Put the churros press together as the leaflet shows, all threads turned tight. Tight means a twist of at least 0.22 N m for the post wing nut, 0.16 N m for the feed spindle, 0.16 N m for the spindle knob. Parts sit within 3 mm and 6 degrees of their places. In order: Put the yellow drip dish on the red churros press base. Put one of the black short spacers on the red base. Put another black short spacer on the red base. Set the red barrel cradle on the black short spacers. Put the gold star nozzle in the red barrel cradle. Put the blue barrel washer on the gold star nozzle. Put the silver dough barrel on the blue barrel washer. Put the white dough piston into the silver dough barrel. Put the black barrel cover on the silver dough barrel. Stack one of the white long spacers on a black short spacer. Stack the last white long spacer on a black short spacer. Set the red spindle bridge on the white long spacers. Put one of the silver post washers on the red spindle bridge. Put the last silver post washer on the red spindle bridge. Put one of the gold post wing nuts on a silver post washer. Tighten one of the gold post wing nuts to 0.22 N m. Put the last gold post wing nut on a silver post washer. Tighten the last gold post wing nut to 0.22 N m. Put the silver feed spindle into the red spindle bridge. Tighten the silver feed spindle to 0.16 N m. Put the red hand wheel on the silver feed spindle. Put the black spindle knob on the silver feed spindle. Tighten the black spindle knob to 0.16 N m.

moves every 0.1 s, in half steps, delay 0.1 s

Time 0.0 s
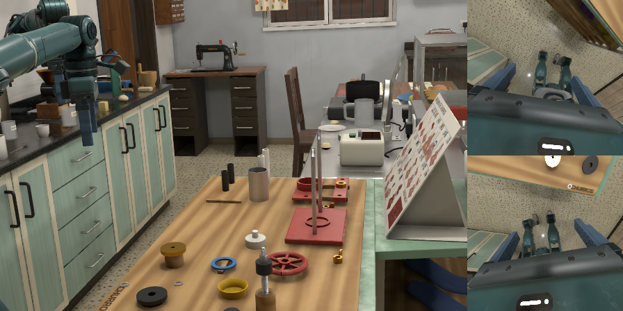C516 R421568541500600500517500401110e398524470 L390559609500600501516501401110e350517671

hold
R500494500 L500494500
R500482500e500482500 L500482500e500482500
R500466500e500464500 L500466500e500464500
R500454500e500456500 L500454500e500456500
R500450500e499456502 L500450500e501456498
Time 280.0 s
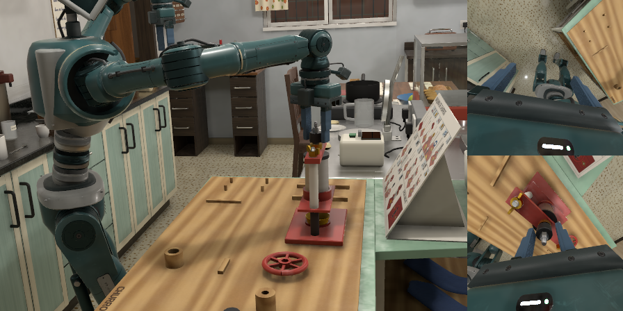C516 R543583569501600501570500429041e474534538 L445541704500600501535501406110e394499756

R500500500498432499500
R498500499497402501500
R498500499499394502500
R502500501500392500500e499494502
R502500501500392500500
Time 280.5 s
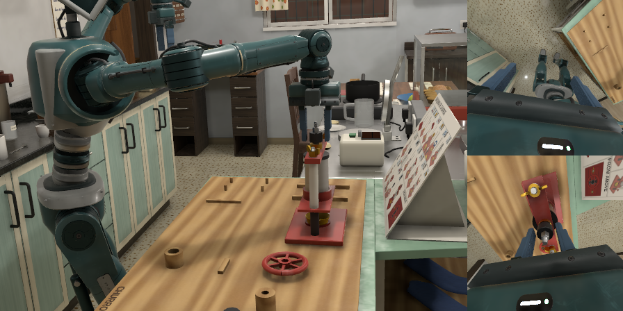C516 R543583569500600500600500494041e474534538 L445541704500600501535501406110e394499756

R500498500500392500500
R498500499500392500500
R500500500500392500500
R500502500500392500500
R502500501500390500500
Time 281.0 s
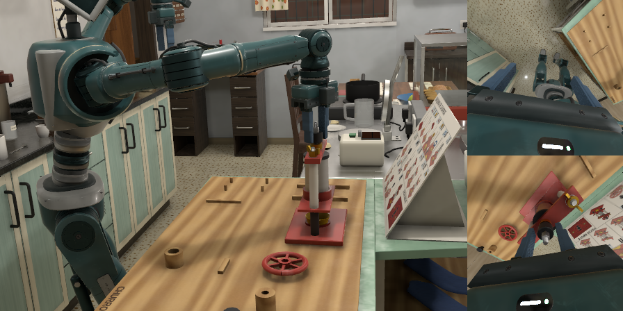C516 R543583569500600501557499582041e474535538 L445541704500600501535501406110e394499756

R500500500500392500500e498496499
R500500500500392500500
R500500500501392498500
R500500500500392500500
R500500500498392499500
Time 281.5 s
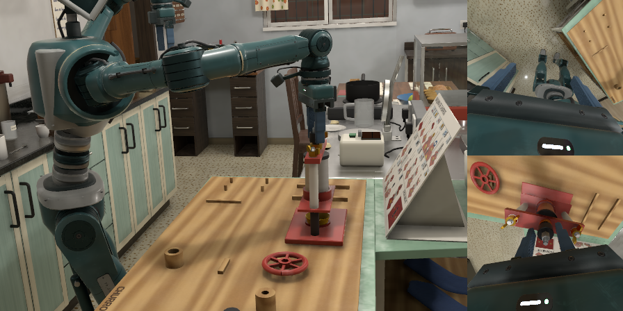C516 R543583569501600501461500592041e474535538 L445541704500600501535501406110e394499756

R500500500500392500500
R500500500500392500500
R500500500500390500500e498498499
R500500500500390500500
R500500500500392500500
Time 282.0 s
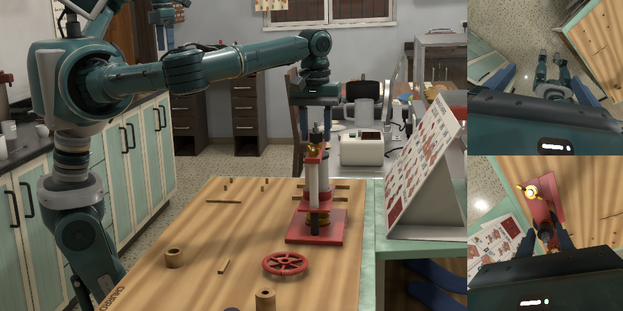C516 R543583569501600501401500514041e474536538 L445541704500600501535501406110e394499756

R500500500500392500500
R500500500500392500500
R500500500498392499500e498498499
R500500500498390499500
R500500500500390500500
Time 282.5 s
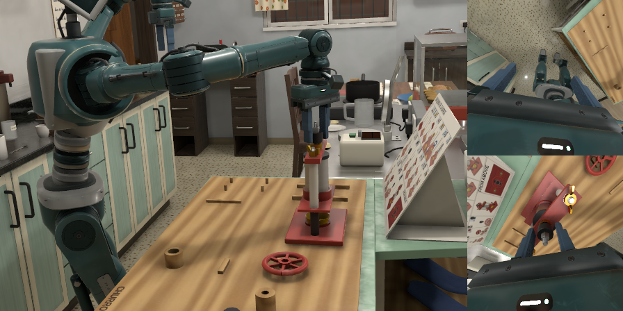C516 R543583569501600500436501423041e474536538 L445541704500600501535501406110e394499756

R500500500499392502500
R500500500500392500500
R500500500500418500500e498496499
R500500500500460500500
R500500500
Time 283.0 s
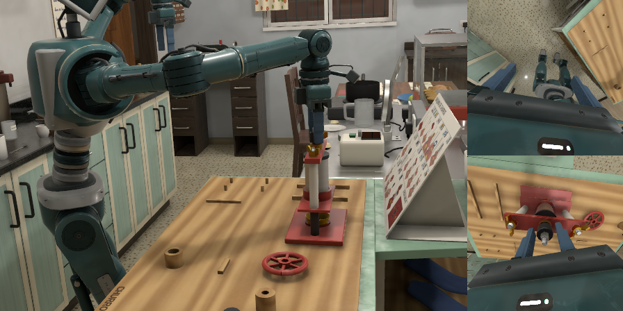C516 R543583569501600501518500402041e474536538 L445541704500600501535501406110e394499756

hold
R500500500500500500477
hold
hold
hold
